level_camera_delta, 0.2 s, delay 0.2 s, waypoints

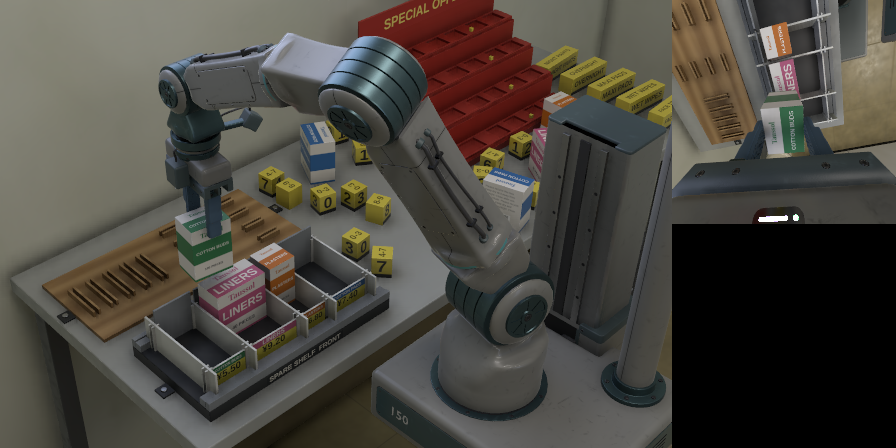R -192 887 1245, 0 100 1, 58 0 -81, 49. Base. Camera 1115, 0 58 81, 100 0 0

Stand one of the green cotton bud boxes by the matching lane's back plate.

R470522456500485500497 B500500500
